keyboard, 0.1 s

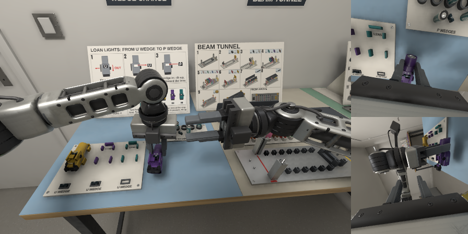R 34 218 250, -99 7 -8, 7 100 1, 40. L -53 346 298, 0 100 0, 100 0 -3, 28. Base. Camera 397, 0 59 80, 100 0 0

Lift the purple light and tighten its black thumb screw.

L> a3 r20 s2 q1 x28
